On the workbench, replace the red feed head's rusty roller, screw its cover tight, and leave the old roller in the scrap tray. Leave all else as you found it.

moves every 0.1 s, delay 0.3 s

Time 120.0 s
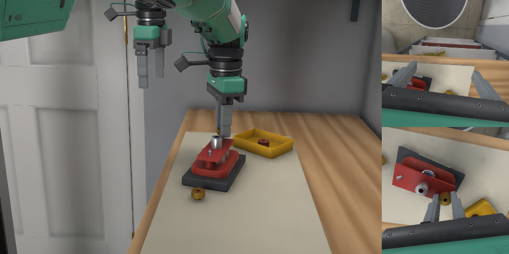C519 R515577465500600501477500597021e486493381 L474554493499600501524500597110e514444556

R499500500501516500500
R499500499501533500500
R499499499501546500500
R499499499501552500500
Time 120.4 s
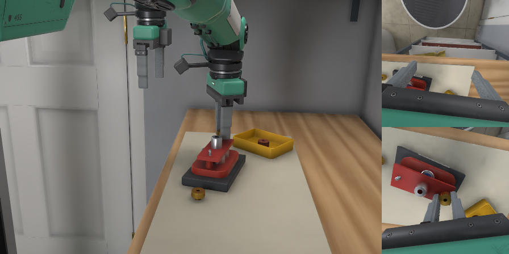C519 R515577465500600500479500598021e486493381 L474554493499600501524500597110e514444556

R499499499501554499500
R499499499501554499500
R499499499501554499500
R499499499501554499500
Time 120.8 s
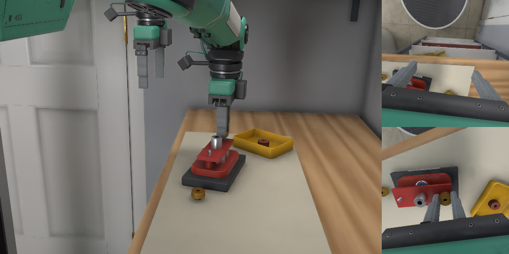C519 R515577465500600500544500590021e485496381 L474554493499600501524500597110e514444556

R499499499501554499500
R498499499500555499500
R498499499500554499500
R498499499500554499500
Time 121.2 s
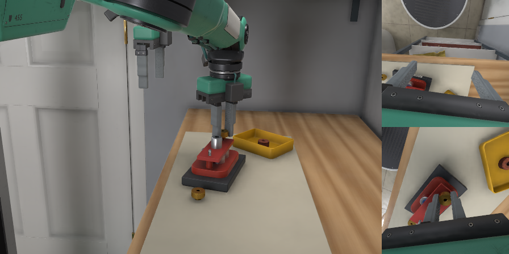C519 R515577464500600501594500533021e484501380 L474554493499600501524500597110e514444556

R498499499500554499500
R498499499500554499500
R498499500500555499500
R498499500500555499500
